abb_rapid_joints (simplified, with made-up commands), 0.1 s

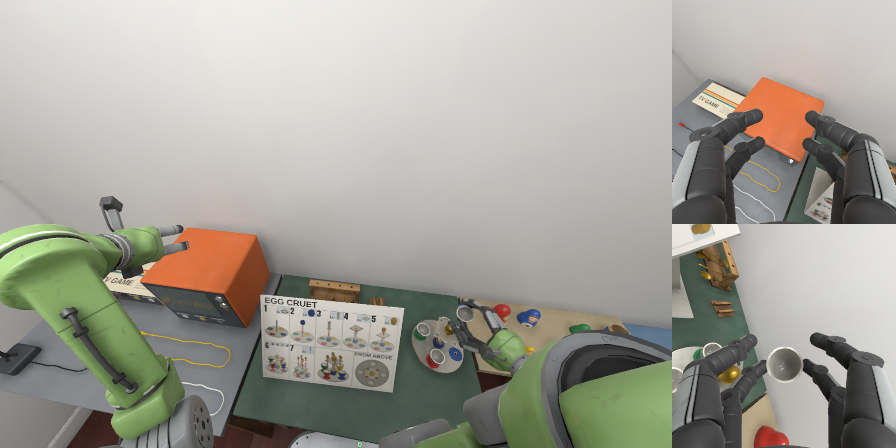R joints 86 -26 22 113 118 -128 0, 330 -405 1067, 92 17 -34, 38 -42 82, 58, tips 18 -37 147, 18 37 147, -18 27 150, -18 -26 150. L joints 21 -25 84 96 59 -134 134, 506 319 1303, 76 12 -64, 15 -99 0, 46, tips 18 31 146, 18 -32 146, -18 -31 147, -18 31 146. Torso joints 825. Base. Camera 113 -12 1676, 72 -11 -69, -16 -99 0
T_ROB_R: MoveAbsJ [86.0,-26.1,22.2,112.6,118.1,-127.6,0.3], v10, fine, tool0;
T_ROB_R: g_MoveTo 58.4;
T_ROB_R: Set_thumb [18.4,-37.2,147.0];
T_ROB_R: Set_index [18.4,37.2,146.6];
T_ROB_R: Set_middle [-18.4,27.2,150.4];
T_ROB_R: Set_ring [-18.4,-25.7,150.1];
T_ROB_L: MoveAbsJ [21.2,-25.3,84.4,95.9,59.5,-133.8,134.0], v10, fine, tool0;
T_ROB_L: g_MoveTo 46.4;
T_ROB_L: Set_thumb [18.0,30.8,146.4];
T_ROB_L: Set_index [18.4,-31.5,146.3];
T_ROB_L: Set_middle [-18.4,-30.6,146.8];
T_ROB_L: Set_ring [-18.4,30.9,146.4];
Set_torso [824.8];
Set_base [0.0,0.0,0.0];

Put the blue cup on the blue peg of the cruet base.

T_ROB_R: MoveAbsJ [87.3,-17.6,24.7,99.2,121.6,-140.4,15.3], v600, fine, tool0;
T_ROB_R: g_MoveTo 58.5;
T_ROB_R: Set_thumb [18.4,-37.1,147.0];
T_ROB_R: Set_index [18.4,36.9,146.5];
T_ROB_R: Set_middle [-18.4,16.2,148.3];
T_ROB_R: Set_ring [-18.4,-15.2,147.9];
T_ROB_L: MoveAbsJ [21.1,-25.3,84.4,96.0,59.3,-133.8,134.1], v10, fine, tool0;
T_ROB_L: g_MoveTo 46.1;
T_ROB_L: Set_index [18.4,-31.6,146.3];
T_ROB_L: Set_middle [-18.4,-30.7,146.7];
T_ROB_L: Set_ring [-18.4,31.1,146.4];
